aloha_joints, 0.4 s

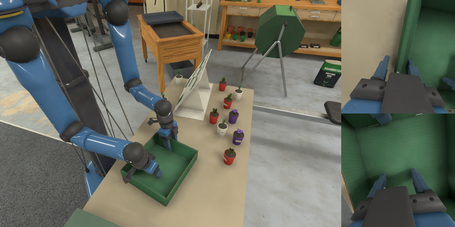R joints -5 3 99 20 -98 -80, 451 -105 819, 1 34 -94, 100 -2 0, 70. L joints -24 2 103 -4 -95 23, 448 64 826, 18 -1 -98, -2 -100 0, 50. Torso joints 693. Base. Camera 792 -465 1573, -41 64 -65, 85 52 -3
[-0.425, 0.027, 1.800, -0.065, -1.664, 0.393, 0.53, -0.092, 0.047, 1.722, 0.352, -1.718, -1.392, 0.74, 0.693, 0.000, 0.000, 0.000]

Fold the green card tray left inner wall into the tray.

[-0.420, 0.030, 1.781, -0.064, -1.649, 0.389, 0.11, -0.094, 0.045, 1.694, 0.349, -1.689, -1.400, 0.74, 0.692, 0.000, 0.000, 0.000]
